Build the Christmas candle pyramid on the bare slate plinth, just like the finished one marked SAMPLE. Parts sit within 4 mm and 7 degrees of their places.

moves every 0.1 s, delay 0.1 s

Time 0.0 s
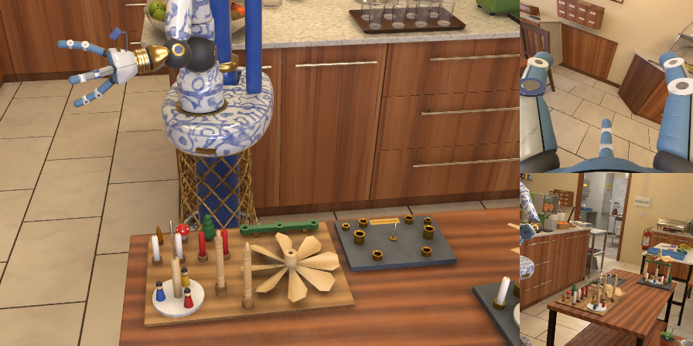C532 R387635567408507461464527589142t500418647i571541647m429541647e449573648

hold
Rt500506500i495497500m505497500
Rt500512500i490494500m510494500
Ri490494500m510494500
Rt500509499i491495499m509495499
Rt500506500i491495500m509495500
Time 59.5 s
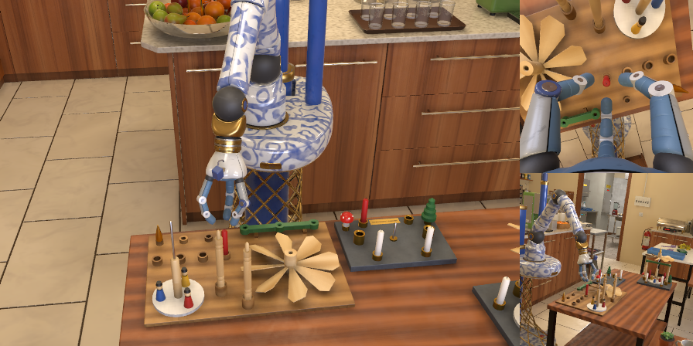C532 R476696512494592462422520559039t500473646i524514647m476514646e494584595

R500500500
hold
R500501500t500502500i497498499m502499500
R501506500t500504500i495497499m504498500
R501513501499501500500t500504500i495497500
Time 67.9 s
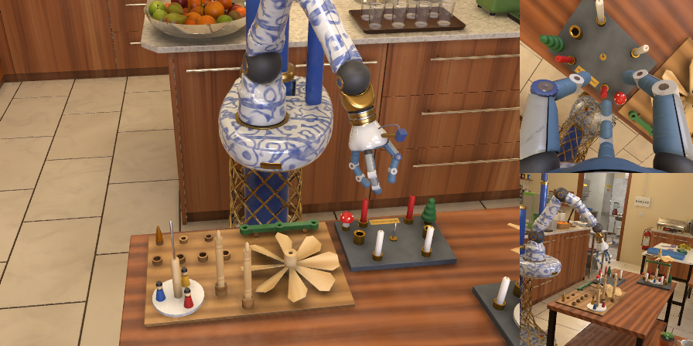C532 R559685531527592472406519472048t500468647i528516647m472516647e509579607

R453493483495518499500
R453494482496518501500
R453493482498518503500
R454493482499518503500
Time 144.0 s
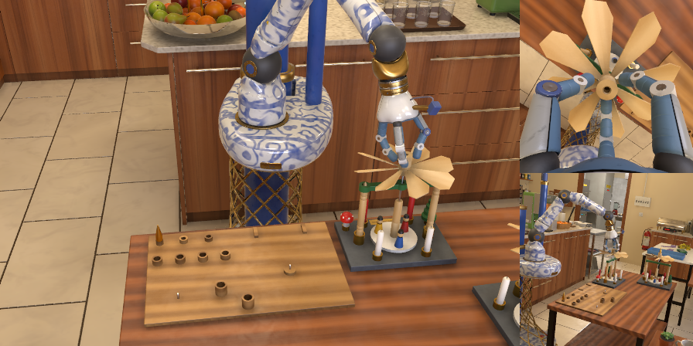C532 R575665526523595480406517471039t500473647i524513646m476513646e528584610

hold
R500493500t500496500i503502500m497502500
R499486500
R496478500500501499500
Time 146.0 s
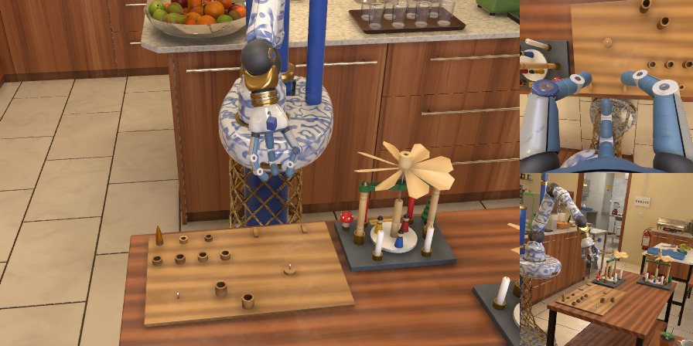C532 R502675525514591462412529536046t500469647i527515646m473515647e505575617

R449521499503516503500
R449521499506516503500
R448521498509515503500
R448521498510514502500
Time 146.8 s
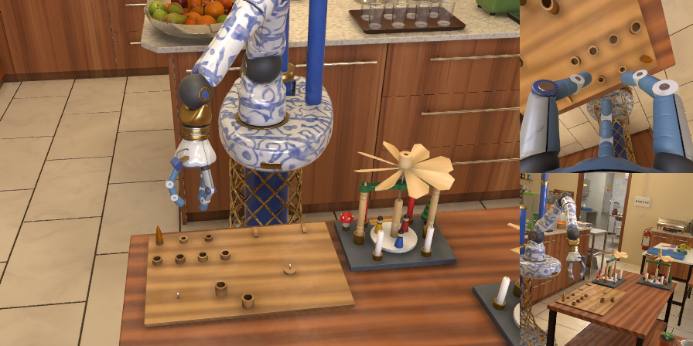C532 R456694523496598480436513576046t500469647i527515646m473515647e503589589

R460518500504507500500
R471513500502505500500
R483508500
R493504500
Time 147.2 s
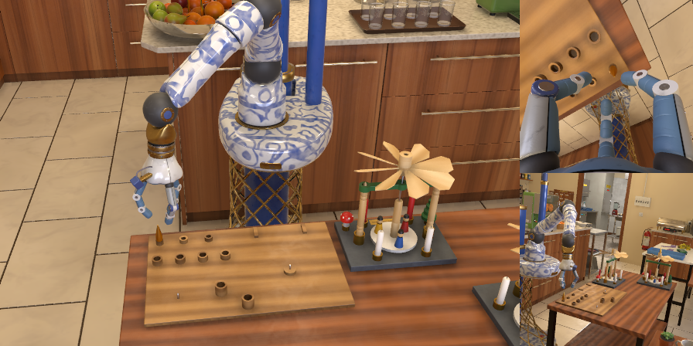C532 R438702523495599488445507583046t500469647i527515646m473515647e495599577

hold
hold
hold
R499505501t500505500i496498500m504498500
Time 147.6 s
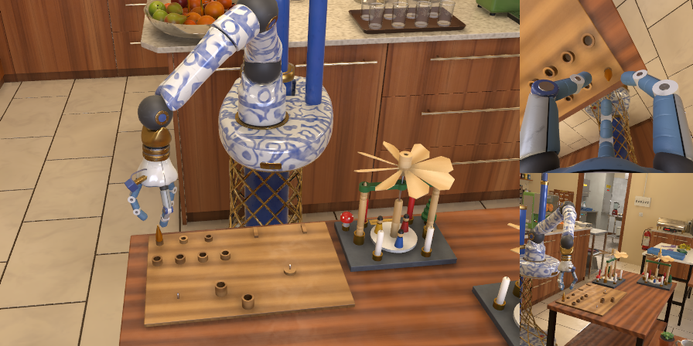C532 R437703523494599488445507583046t500469647i527515646m473515647e494600576

R499510501499501500500
R498515501t500505500m504498500
R499519501t500505500i497498500m504497500
R499520501499500500500t500505500i497498500m504497500
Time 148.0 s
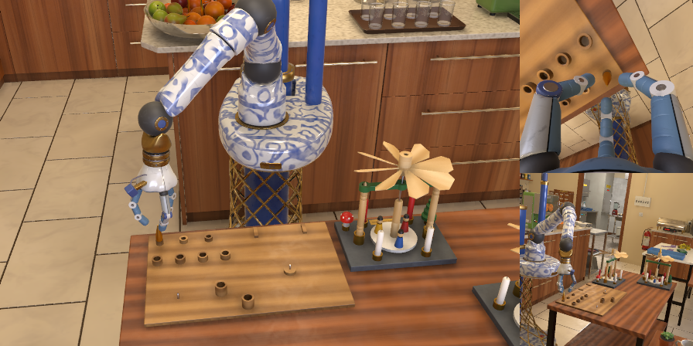C532 R436708523494599487446508584037t500474647i524514646m477513646e493602575

R499519501t500505500i497498500m504497500
R500517501t500505500i496498500m504498500
R500513500t500505500m504498500
Rt500505500i496498500m504498500
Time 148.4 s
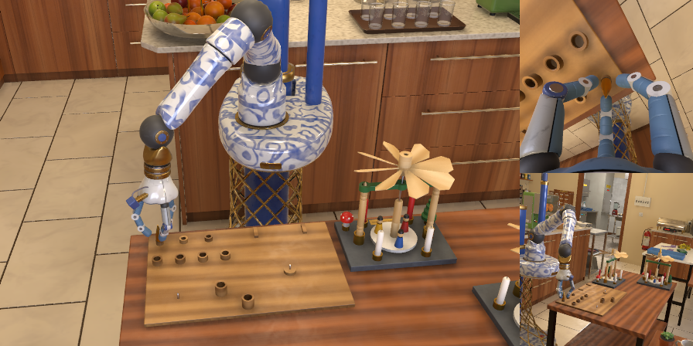C532 R436716523494599486446508584027t500480647i520511646m482510647e491605573

R500501500t500505500m504498500
Rt500505500i497498500m504498500
Rt500505500i496498500m504498500
R500500500t500505500m504497500
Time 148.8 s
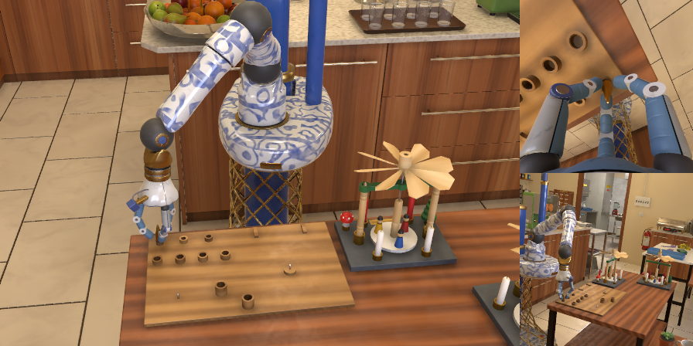C532 R436717523494599486446508584017t500486647i517509646m486508647e490606572

Rt500499500i496498501m505497500
R500499500t500501499i500500501m501499499
R500494500t500507496i493496496m508495495
R501488500t500514493i485492490m515492490
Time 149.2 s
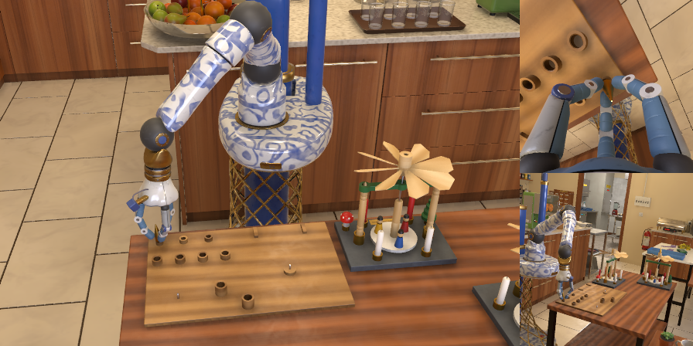C532 R436717523494599486446508584014t500487647i515509648m488507647e490606572

R504480501500499501500t500517491i480488486m520489487
R509474500499498501500t500511495i487492492m513493492
R521469500498496501500
R533468500496494502500
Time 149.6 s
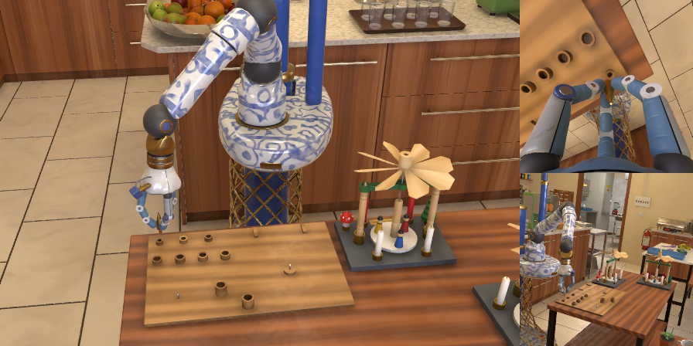C532 R439707523493599485444509582010t500490646i514508646m489506646e493601576

R541470501495492503500t500511494i486491492m514492492
R546473501494491503500t500513493i484490490m516491490
R548476501492491503500t500514492i483489489m518490489
R549477501492490503500t500512493i484490490m516492490
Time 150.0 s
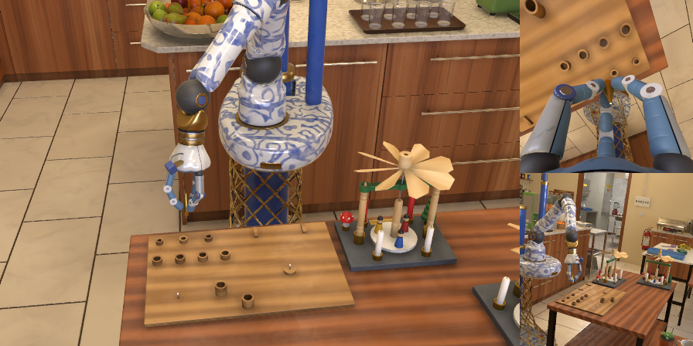C532 R457695524491596475434513574010t500490646i514508646m489506646e503589589

R548478501493490503500t500510495i487491493m513493493
R548478501494490502500
R549478500495489501500
R548478500497488500500
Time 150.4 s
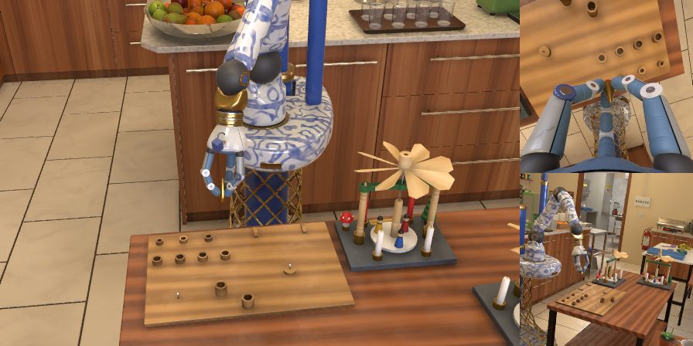C532 R478685524492593463423518561010t500490646i514508646m489507646e509580606

R548479500499488500500e506493523
R548479500500488500500t500512494i485490491m515492491e505495520
R549478500500488499500t500510495i487491492m513493492e502496518
R548478499500488499500e500496515
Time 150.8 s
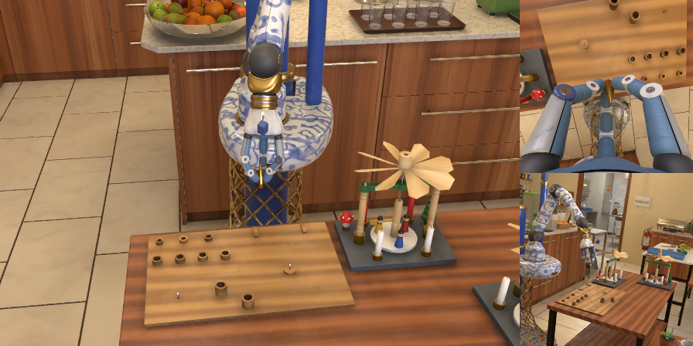C532 R500675524499592460413519546010t500490646i514508646m489507646e511576617

R548478499500488499500t500511494i485490491m515492491
R548478499501488499500t500513493i483489489m517491489
R548478500503488499500t500515492i481488488m519490488
R548478499506488500500
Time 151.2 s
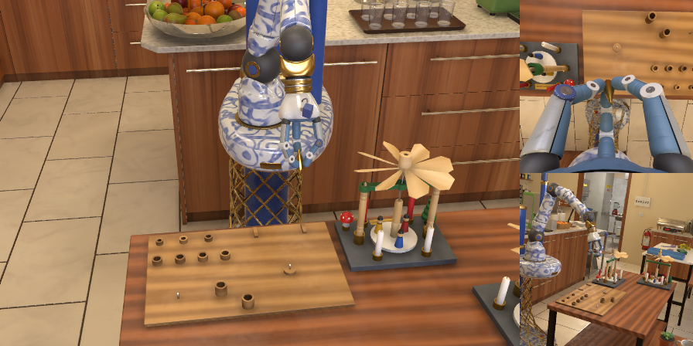C532 R524664524507593463406519528010t500490646i514508646m489506646e512575623

R549479499508489501500
R550480499509489501500t500514492
R550480499509490502500
R550481498510491503500
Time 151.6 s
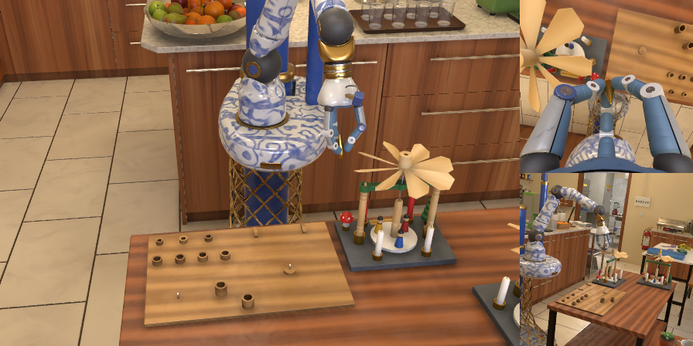C532 R543656525510596475402514516010t500490646i514508646m489507646e519577620

R551484498509491504500
R551488498508492503500
R547494499506493502500
R541499499504495501500
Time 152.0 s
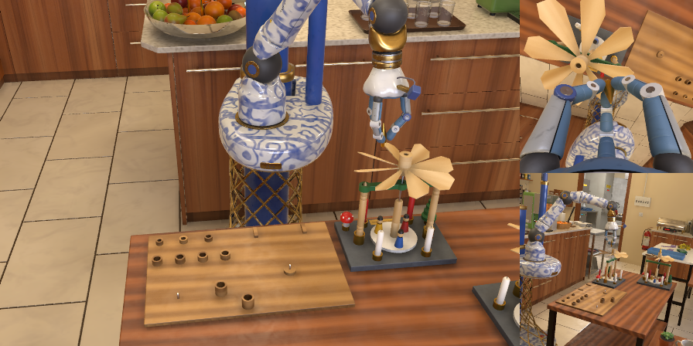C532 R568650525506599489400506504010t500490646i514508646m489507646e535588608

R528502499502497501500
R517504500501498500500
R507502500
Rt500509495i487491492m513493493
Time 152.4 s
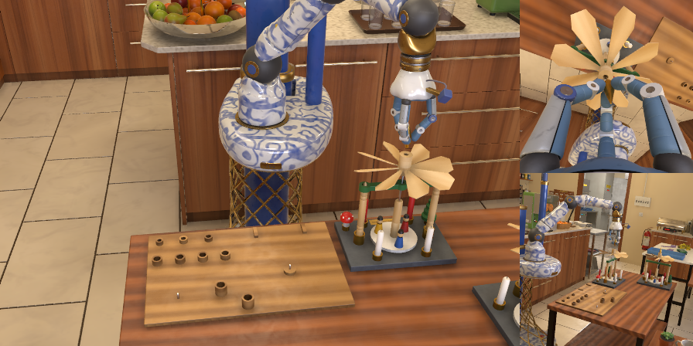C532 R576651525505600492400505500010t500490646i514508646m489507646e539592605

hold
hold
R500500500
R500500501
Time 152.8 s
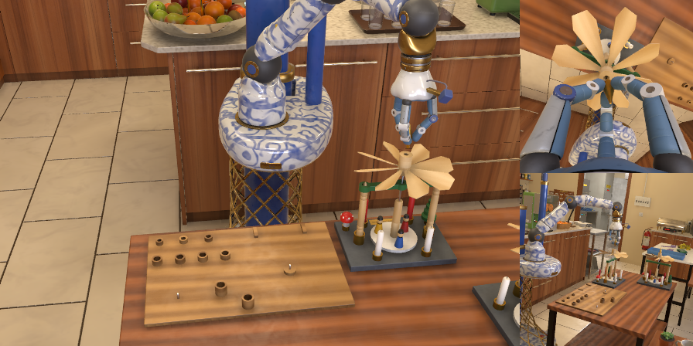C532 R576651525505599491400506500010t500490646i514507646m489507646e539592605

R501502502499500502500
R501504502499500503500
R502507502499500503500
R501509501499500503500
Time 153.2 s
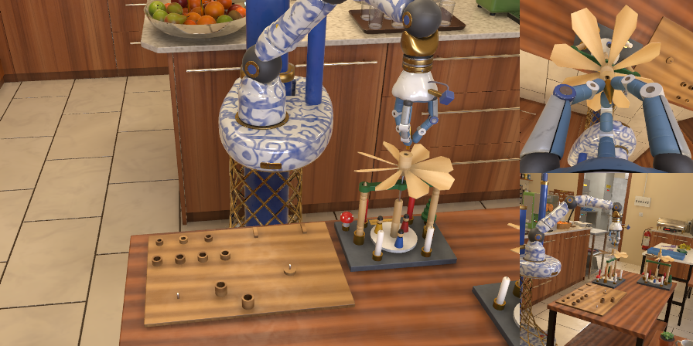C532 R577653526503600490400503500010t500490646i514507646m489507646e540592606

R500509501e506503502
R500508500e505502501
R499508500e503501500
R499508500
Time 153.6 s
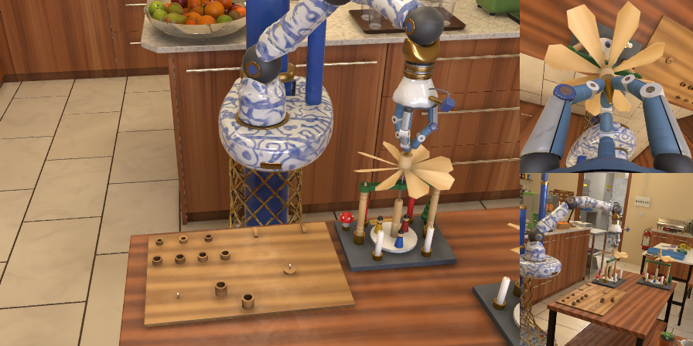C532 R577657526500599490400500500010t500490646i514507646m489507646e542593606

R500506500
R500504501
hold
R500500500
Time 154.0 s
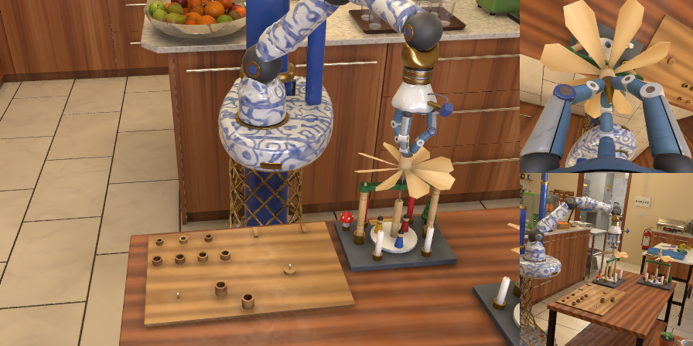C532 R577659526501599490400501500010t500490646i514507646m489507646e543594607

Rt501510495i486492492m512493493
Rt501510495
Rt501507496i489494494m509495495
R500499500t500503499i496498498m503498498
Rt500499500i501500500m500501500
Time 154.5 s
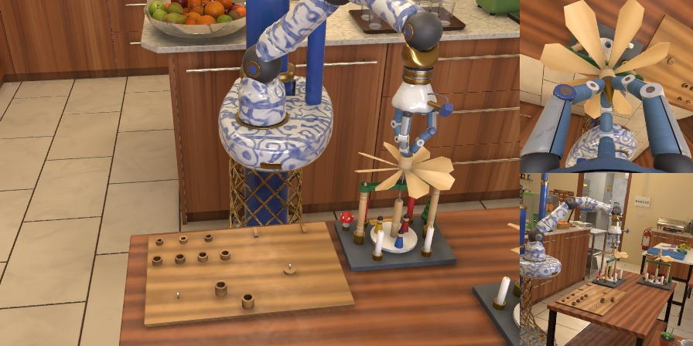C532 R577659526501599490400501500010t500490646i514508646m489506646e543594607

R500499500t500499500i501500500m499501500
Rt500498500i502500500m499501500
Rt500498500i502501500m498501500
Rt500493500i505503500m495503500
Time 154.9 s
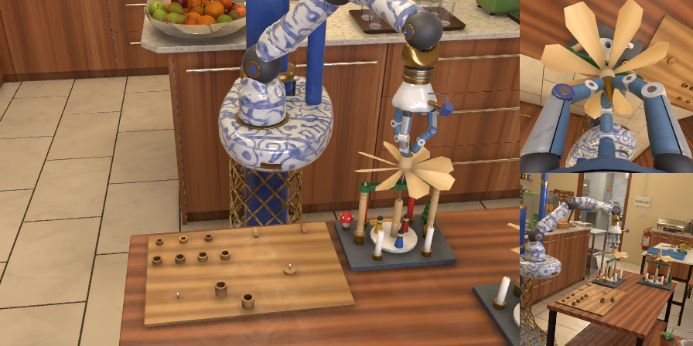C532 R577659526501599490400501500014t500487646i516508646m487508647e543594607

Rt500492500i505504500m495503500
Ri503502500
Ri500501500
R500498500t500496500i500501500m497502500
